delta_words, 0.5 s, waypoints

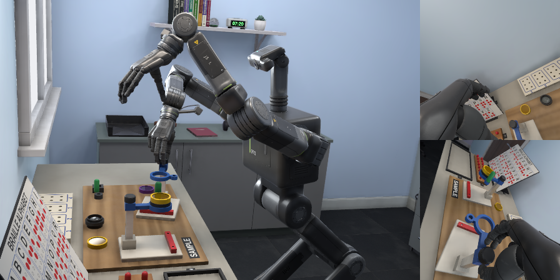R -127 488 1573, 0 100 1, -29 1 -96, 36, tips 15 21 125, 24 72 126, 7 72 126, -10 40 66, -21 39 59. L -167 225 1275, 0 100 0, 91 0 42, 96, tips 15 12 123, 21 -106 124, 4 -106 125, -13 -107 122, -28 -104 102. Base. Camera 669, 2 25 97, 100 -7 0

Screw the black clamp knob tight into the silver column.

R down 1 away 1 ccw 50 open 1t499499499m500500500r500500500l501500500 L right 0 B500500500
